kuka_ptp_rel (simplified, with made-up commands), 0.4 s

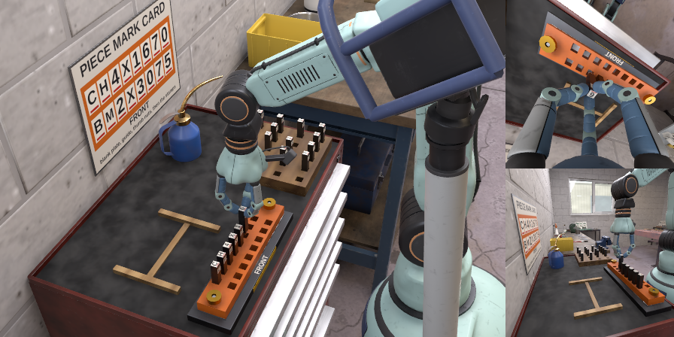R joints -10 -7 121 0 58 -80, 325 62 125, 0 2 -100, -1 100 2, 10, tips 0 -10 145, 13 7 147, -12 6 147. Torso joints 266. Base. Camera -55 838 933, 32 -70 -64, -92 -40 -2

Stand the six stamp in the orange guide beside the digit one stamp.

PTP_REL {A1 1.01, A2 0.78, A3 1.68, A4 0.94, A5 -2.75, A6 -3.69}
GRIP(0.0)
SET_thumb({thumb_x 0.0, thumb_y 3.3, thumb_z -1.5})
SET_index({index_x 2.9, index_y -2.8, index_z 0.1})
SET_middle({middle_x -2.0, middle_y -2.9, middle_z 0.1})
